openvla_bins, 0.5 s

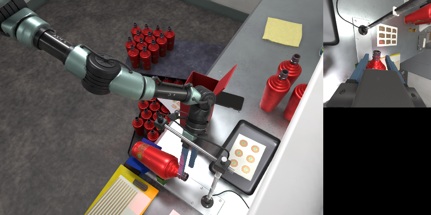R 81 194 855, -16 92 35, -62 19 -76, 50. Camera 973, -5 -54 -84

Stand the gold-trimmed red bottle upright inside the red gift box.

123 157 139 128 128 128 159
